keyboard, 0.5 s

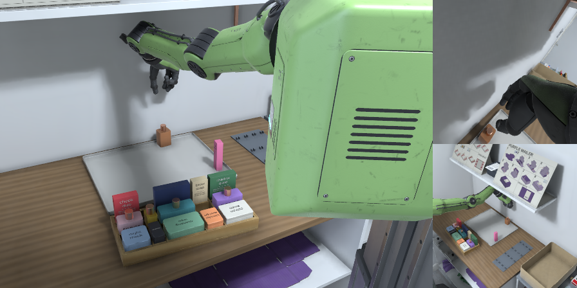R -166 452 1191, -16 98 14, 66 1 75, 28, tips 15 25 124, 24 69 125, 6 68 126, -10 40 66. Base. Camera 662, 1 48 88, 100 -2 0

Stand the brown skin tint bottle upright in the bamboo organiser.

> f19 w1 x1
